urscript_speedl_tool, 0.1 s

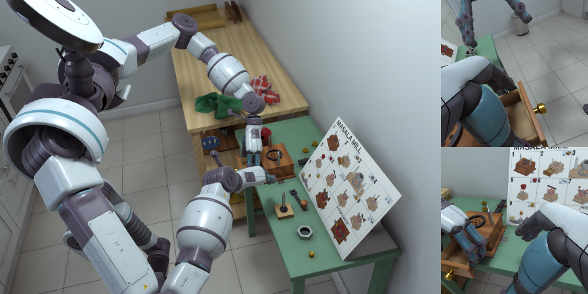R 0 978 987, -10 82 56, 99 0 17, 119, tips 21 -14 152, 30 130 154, 6 130 154. L -1 1058 1168, -22 97 -5, -20 0 98, 92, tips 22 -3 154, 33 -115 155, 9 -115 154. Base. Camera 1111, -7 63 77, 99 11 0

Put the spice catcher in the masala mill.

speedl(in_tool([0.000, 0.000, 0.000, 0.00, 0.00, 0.00]), a=5) # right
rq_move(0) # right
set_thumb([0.000, 0.000, 0.000]) # right
set_index([0.000, 0.000, 0.000]) # right
set_middle([0.000, 0.000, 0.000]) # right
speedl(in_tool([-0.057, -0.002, -0.006, 0.00, 0.00, 0.00]), a=5) # left
rq_move(89) # left
set_thumb([0.000, 0.000, 0.000]) # left
set_index([0.000, 0.000, 0.000]) # left
set_middle([0.000, 0.000, 0.000]) # left
set_base([0.000, 0.000, 0.00])
